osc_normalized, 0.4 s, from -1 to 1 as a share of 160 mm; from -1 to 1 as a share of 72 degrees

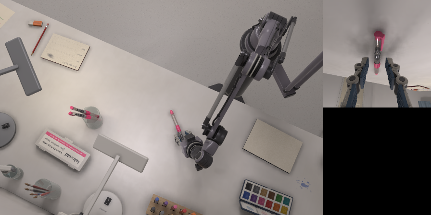R 420 229 31, 2 -59 -81, 100 3 0, 34. Camera 665 503 1380, -14 -29 -95, -94 34 4

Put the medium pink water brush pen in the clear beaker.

[0.001, -0.001, -0.040, 0.000, 0.000, 0.000, 0.35]
